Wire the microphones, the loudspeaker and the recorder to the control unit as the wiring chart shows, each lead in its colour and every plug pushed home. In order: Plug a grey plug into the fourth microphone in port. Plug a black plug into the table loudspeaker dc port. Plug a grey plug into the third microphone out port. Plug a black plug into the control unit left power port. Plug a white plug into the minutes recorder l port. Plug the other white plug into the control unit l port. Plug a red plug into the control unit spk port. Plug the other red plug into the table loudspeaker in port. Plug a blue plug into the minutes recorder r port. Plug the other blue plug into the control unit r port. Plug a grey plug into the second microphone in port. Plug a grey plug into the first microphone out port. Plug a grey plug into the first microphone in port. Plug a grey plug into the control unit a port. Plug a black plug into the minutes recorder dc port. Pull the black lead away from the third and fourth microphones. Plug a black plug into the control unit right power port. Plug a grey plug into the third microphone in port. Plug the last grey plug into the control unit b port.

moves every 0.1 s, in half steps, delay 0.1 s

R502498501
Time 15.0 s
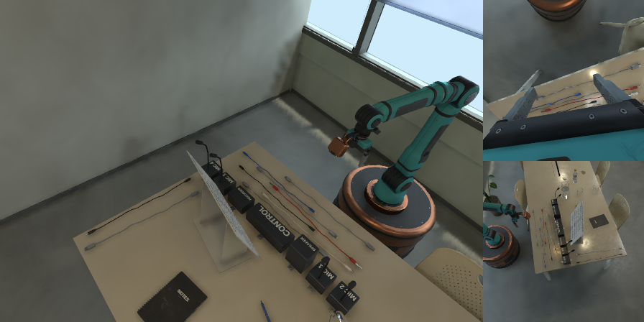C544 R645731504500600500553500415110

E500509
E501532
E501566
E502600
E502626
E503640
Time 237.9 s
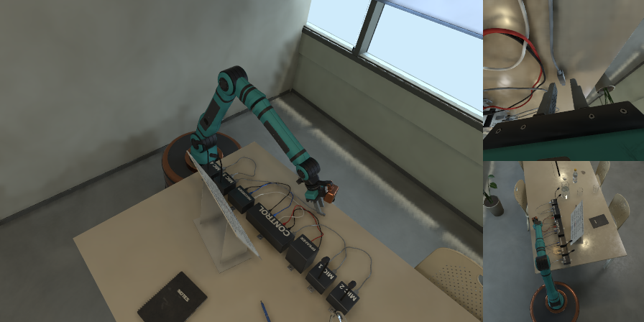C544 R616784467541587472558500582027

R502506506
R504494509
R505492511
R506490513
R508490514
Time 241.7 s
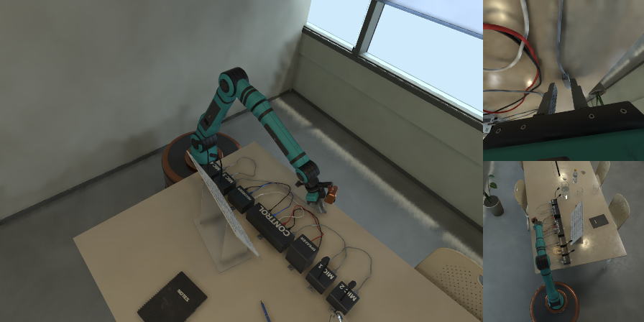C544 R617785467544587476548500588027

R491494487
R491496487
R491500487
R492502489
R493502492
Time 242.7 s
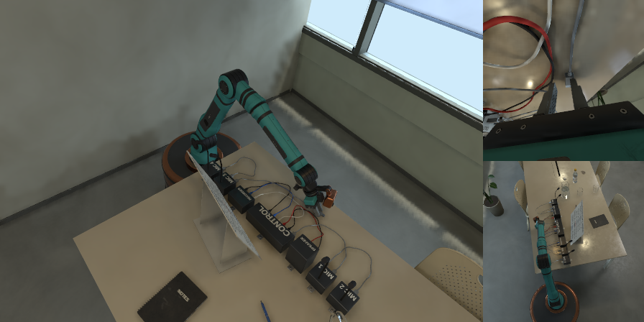C544 R614785463543587476548500588027

R487442523
R478450530
R476462531
R478472526
R486484517
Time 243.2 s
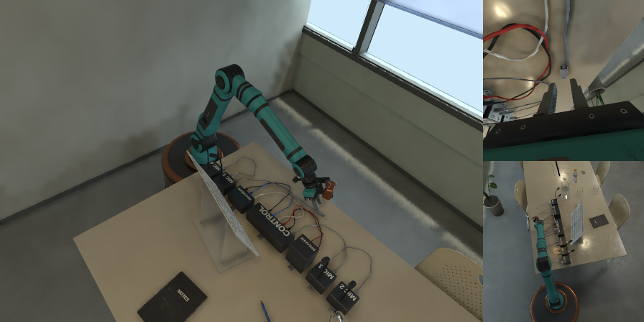C544 R611775468544587476548500588027

R493492508
hold
hold
R504510500500514500503
R512528498499530498500
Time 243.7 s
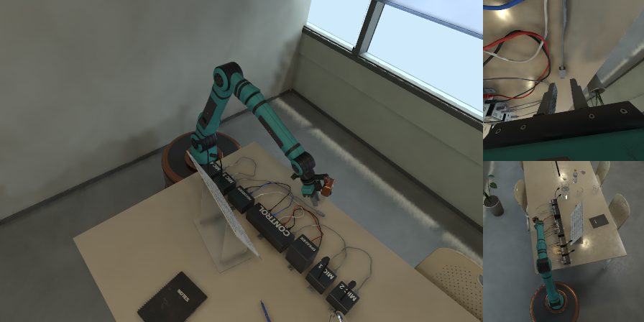C544 R610774469543587476548500587027

R525548490499534498500
R528558484500526500500
R520556483500514500500
R511546491
R503524497
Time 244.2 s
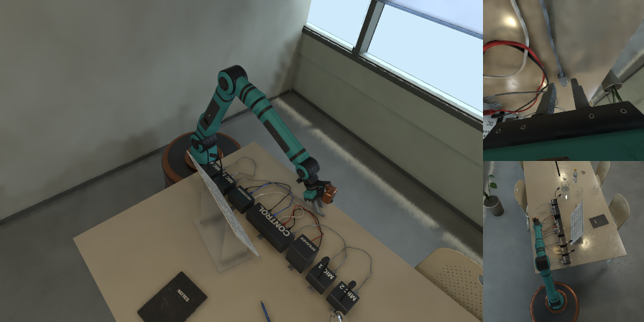C544 R615786466538587468565500576030

hold
hold
hold
R497498503500502500470
hold
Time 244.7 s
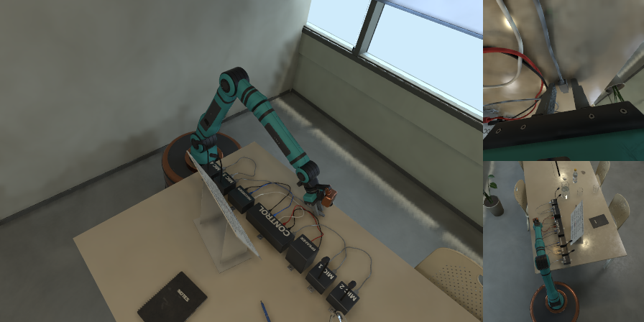C544 R615788466538587468565500576015

R498496501
hold
hold
hold
R497462503
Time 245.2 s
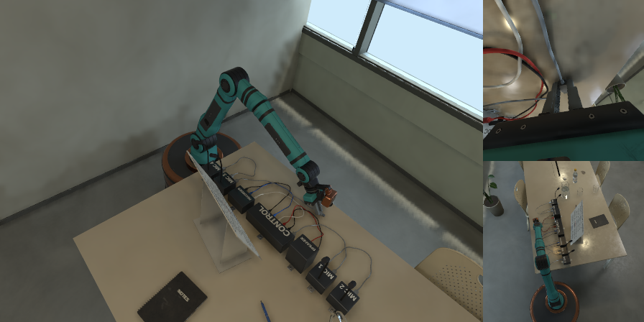C544 R615788466538587467565500576015

R494428505500506500500
R482408516500524500500
R470420526500542500500
R460440533499556501500
R455456535499562501500
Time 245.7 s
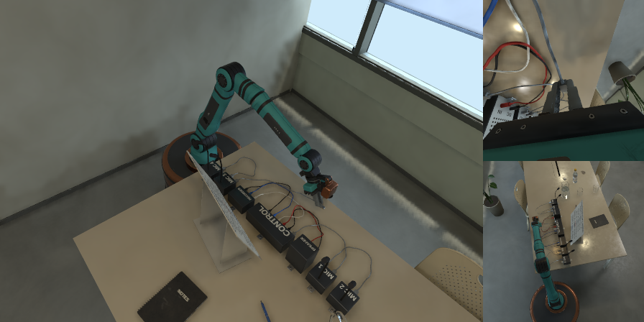C544 R611773470530587460580499559015

R454466535499564502500
R450472533500564500500
R447480533500564500500
R443486531500564500500
R440494529500564502500
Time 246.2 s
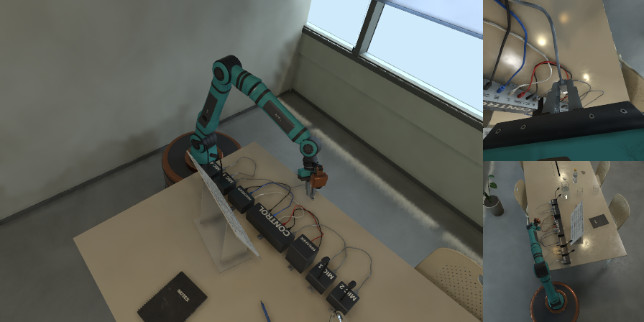C544 R600767477507587451599499513015

R438498526500564502500
R437500526500564502500
R438498527500564502500
R438498527500564502500
R435500527501564502500
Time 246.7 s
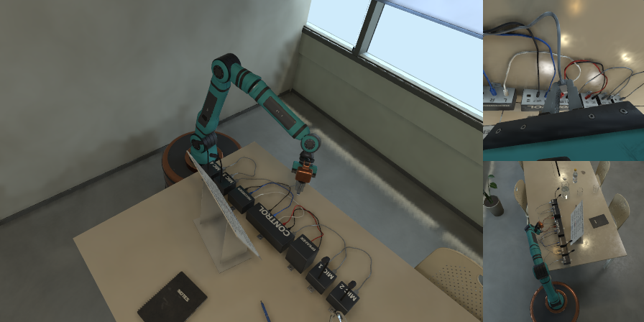C544 R584767484479586454591499458015

R426506519503564501500
R417512505503562501500
R405526476501550502500
R401538452501536502500
R408548442501520501500
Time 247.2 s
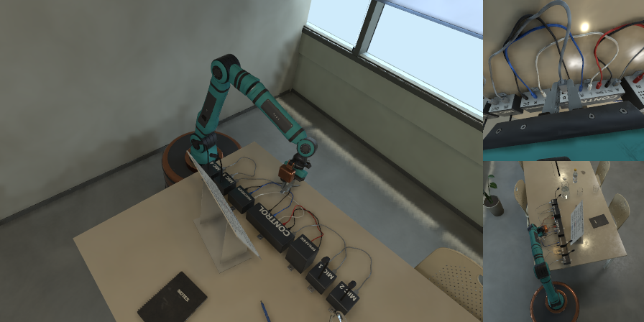C544 R567772481464587466568500427015

R422550446500510500500
R444546458
R460538470
R477522483
hold
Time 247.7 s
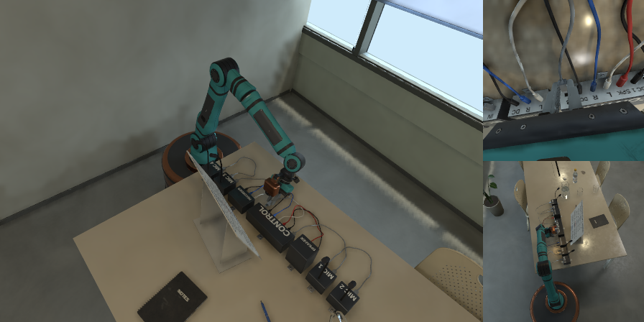C544 R554782472462587467565500424015

hold
hold
hold
R488498492500502500500
R476498485
R473498482
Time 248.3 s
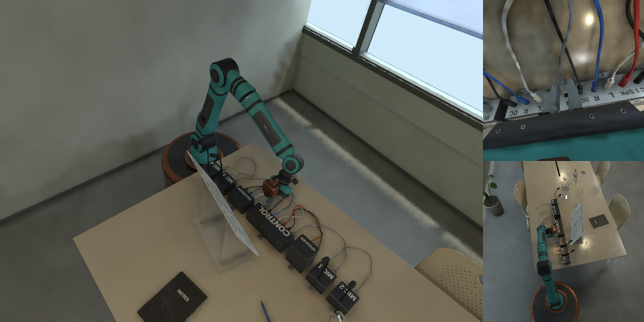C544 R552783469462587468564500424015

R480496486
R486496491
R486496491
R485500490
R485498490
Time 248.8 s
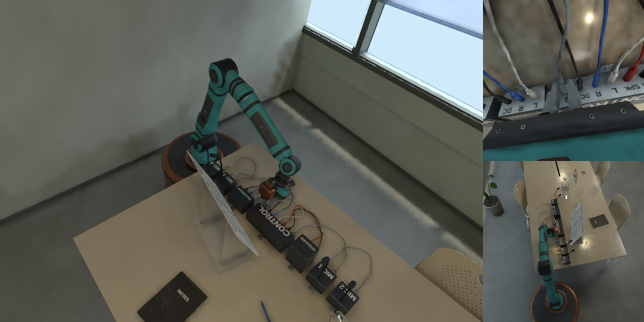C544 R549782467462587468565500424015

R485500490
R483500489
R483500489
R490500494
R496500499
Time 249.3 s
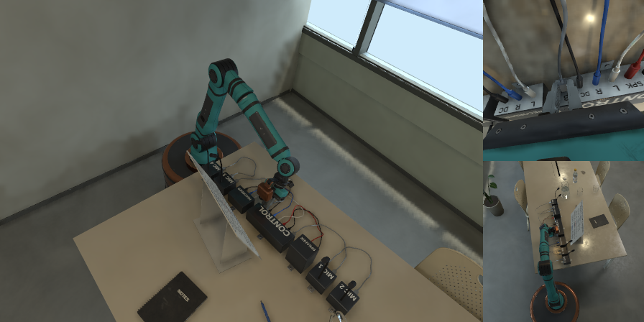C544 R548782466463587468565500424015

R499500502
hold
R499500502
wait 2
R499496502
hold
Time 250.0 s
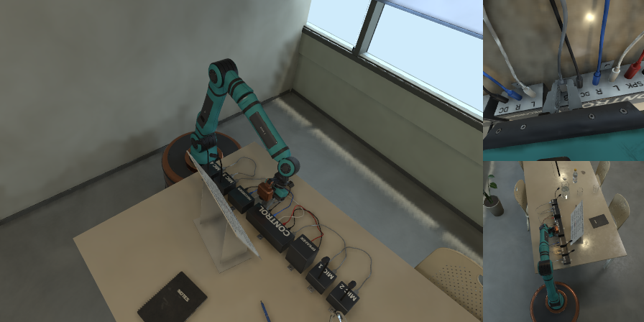C544 R548782466462587468564500424015

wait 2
R499496502500500500510
R499496502500500500507
hold
R499498502
R500486503
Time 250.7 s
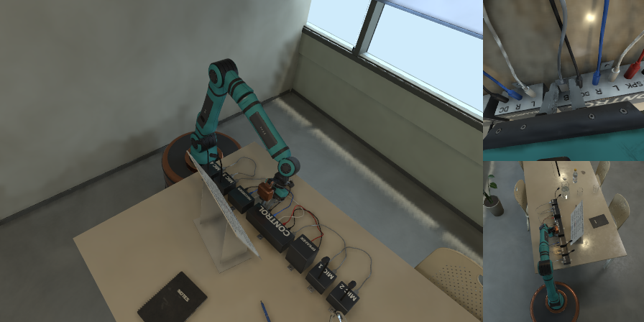C544 R548782466462587468564500424022

R503458505
R518428513497500503500
R549416526495500506500
R578418537494500508500
R596422545492500509500
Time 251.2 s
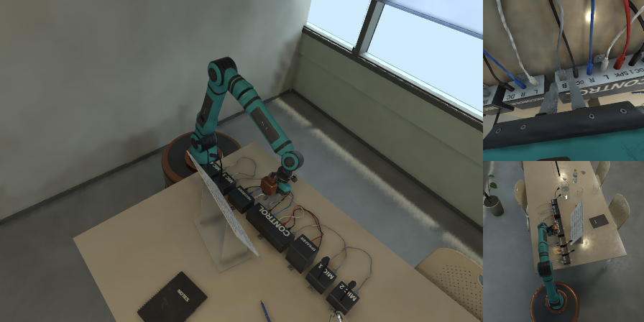C544 R554770469460585466565500424022

R599424547492500509500
R600424548491500511500
R598424549491500511500
R599422550491500511500
R598422549492500509500
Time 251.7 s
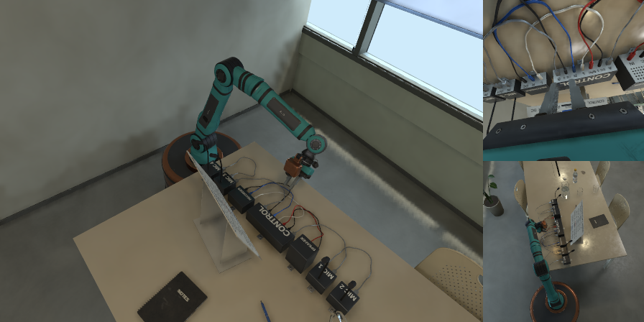C544 R579751481452578460565500424022

R599424547492500509500
R593428545492500509500
R584436540494500508500
R568444534494500508500
R552456526495500506500
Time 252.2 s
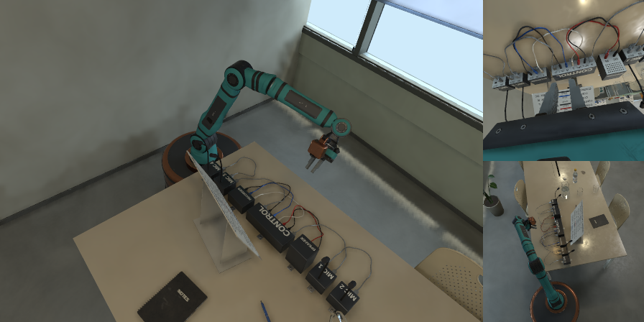C544 R600735490447572455565500424022

R536468520
R519482511
hold
hold
hold
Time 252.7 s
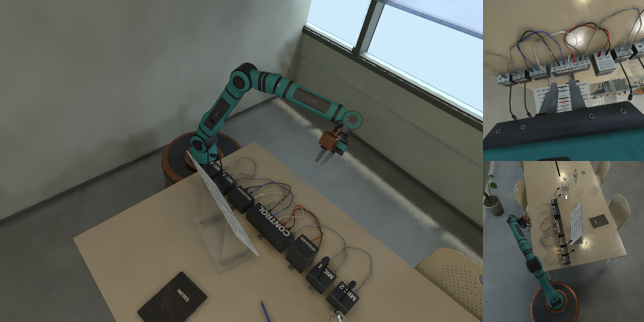C544 R606732493446571455565500424022

hold
hold
hold
hold
hold
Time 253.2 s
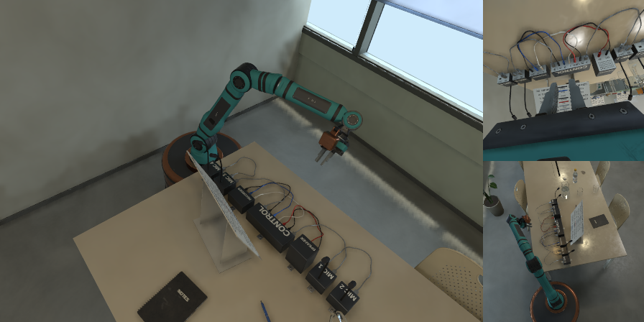C544 R606732493446571455565500424022

hold
hold
hold
hold
hold
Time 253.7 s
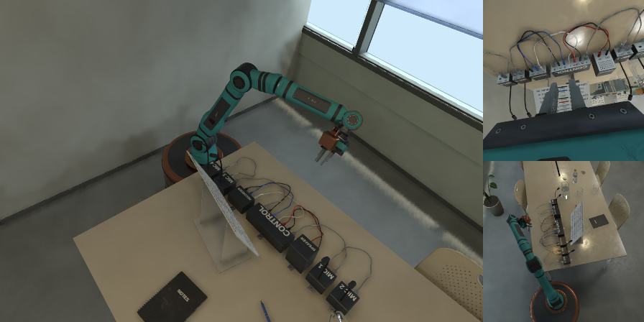C544 R606732493446571455565500424022

done
